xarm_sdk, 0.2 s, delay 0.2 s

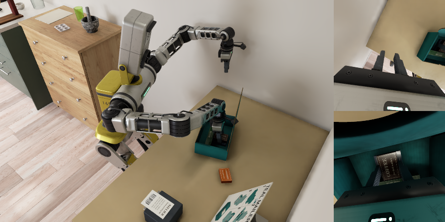R 492 43 32, 18 0 -98, -1 -100 0, 47. L 441 384 225, 11 -1 -99, 0 -100 0, 26. Base. Camera 564 -925 1082, -26 69 -68, 94 33 -3
right.set_servo_cartesian([492.0, 43.1, 32.0, 179.9, -10.2, -0.8])
right.set_gripper_position(366)
left.set_servo_cartesian([441.3, 383.9, 225.1, 179.7, -6.3, -0.1])
left.set_gripper_position(200)
base.move(0.0, 0.0, 0.0)

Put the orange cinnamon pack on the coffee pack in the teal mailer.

right.set_servo_cartesian([491.8, 43.0, 30.9, 179.8, -10.0, -0.8])
right.set_gripper_position(482)
left.set_servo_cartesian([441.6, 383.9, 224.8, 179.7, -6.3, -0.1])
base.move(-0.1, 0.0, 0.0)
